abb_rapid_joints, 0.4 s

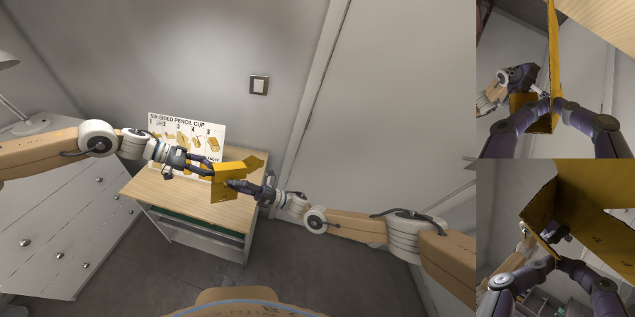R joints 45 27 -93 77 31 43 -138, 403 13 257, 17 93 31, 39 23 -89, 0, tips 0 -6 145, 0 5 146. L joints 83 40 -93 92 -31 26 -10, 449 63 273, 6 -85 -52, 96 20 -22, 0, tips 0 3 144, 0 -8 146. Torso joints 587. Camera 100 -3 660, 72 -2 -70, -3 -100 0
T_ROB_R: MoveAbsJ [44.5,26.9,-92.7,76.7,30.9,43.2,-138.3], vmax, fine, tool0;
T_ROB_R: g_MoveTo 0.0;
T_ROB_R: Set_thumb [0.0,-6.0,144.8];
T_ROB_R: Set_index [0.0,5.3,145.9];
T_ROB_L: MoveAbsJ [83.5,40.5,-93.5,92.5,-30.7,25.5,-9.7], vmax, fine, tool0;
T_ROB_L: g_MoveTo 0.0;
T_ROB_L: Set_thumb [0.0,3.1,144.5];
T_ROB_L: Set_index [0.0,-8.3,145.7];
Set_torso [586.6];

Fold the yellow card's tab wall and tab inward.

T_ROB_R: MoveAbsJ [50.5,31.8,-92.0,86.3,22.0,33.0,-126.8], vmax, fine, tool0;
T_ROB_R: Set_thumb [0.0,15.7,131.5];
T_ROB_R: Set_index [0.0,-28.5,122.3];
T_ROB_L: MoveAbsJ [83.4,40.5,-93.5,92.6,-30.7,25.4,-9.7], vmax, fine, tool0;
T_ROB_L: g_MoveTo 0.3;
T_ROB_L: Set_thumb [0.0,-18.1,131.4];
T_ROB_L: Set_index [0.0,25.6,123.7];
